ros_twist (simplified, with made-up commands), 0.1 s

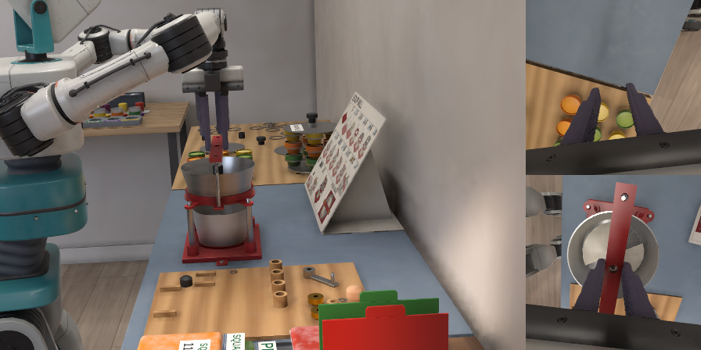R 425 -30 234, 0 0 -100, 98 -22 0, 26. L 491 408 178, 1 0 -100, -98 -22 -1, 40. Base. Camera 150 -1562 571, 23 94 -26, 97 -25 -4

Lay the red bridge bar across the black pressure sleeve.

right_twist: {linear: {x: 0.000, y: 0.001, z: -0.025}, angular: {x: 0.00, y: 0.00, z: 0.00}}
right_gripper: {position: 0.000}
left_twist: {linear: {x: 0.000, y: 0.000, z: 0.000}, angular: {x: 0.00, y: 0.00, z: 0.00}}
left_gripper: {position: 0.040}
cmd_vel: {linear: {x: 0.000, y: 0.000}, angular: {z: 0.00}}
